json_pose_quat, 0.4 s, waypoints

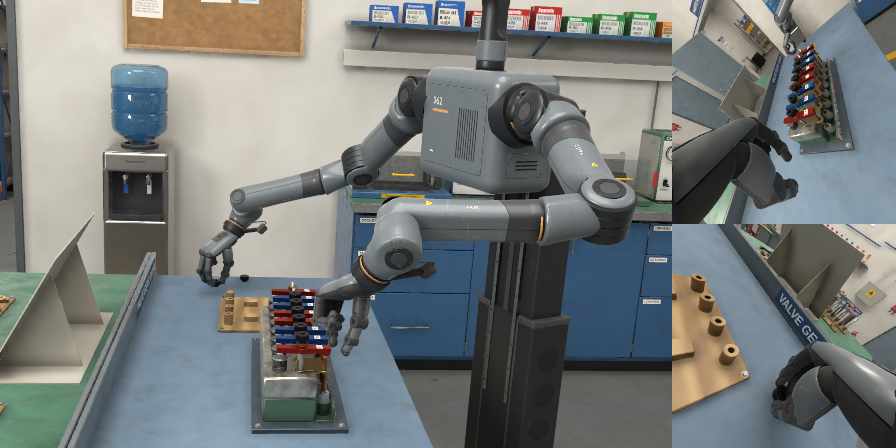R 447 -618 41, 0 0 -100, 99 16 0, 17, tips 17 29 123, 25 63 125, 6 63 125, -13 42 58. L 539 299 217, 17 4 -98, -25 97 0, 13, tips 16 -26 123, 25 -67 125, 6 -43 74, -13 -40 67. Base. Camera 1129 1417 719, -44 -87 -23, -89 45 5
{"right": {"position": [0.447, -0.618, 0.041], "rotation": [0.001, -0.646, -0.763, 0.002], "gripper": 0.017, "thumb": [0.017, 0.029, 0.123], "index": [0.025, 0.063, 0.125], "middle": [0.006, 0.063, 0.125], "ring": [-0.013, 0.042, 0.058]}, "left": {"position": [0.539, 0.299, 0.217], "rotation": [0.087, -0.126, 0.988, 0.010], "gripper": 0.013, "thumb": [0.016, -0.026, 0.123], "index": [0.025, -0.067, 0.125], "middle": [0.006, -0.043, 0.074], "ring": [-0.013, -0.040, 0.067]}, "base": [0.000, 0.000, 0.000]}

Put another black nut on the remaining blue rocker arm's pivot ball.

{"right": {"position": [0.447, -0.618, 0.047], "rotation": [0.001, -0.647, -0.763, 0.002], "gripper": 0.003, "thumb": [0.018, 0.039, 0.121], "index": [0.025, 0.058, 0.123], "middle": [0.006, 0.059, 0.123], "ring": [-0.013, 0.043, 0.056]}, "left": {"ring": [-0.013, -0.040, 0.066]}}
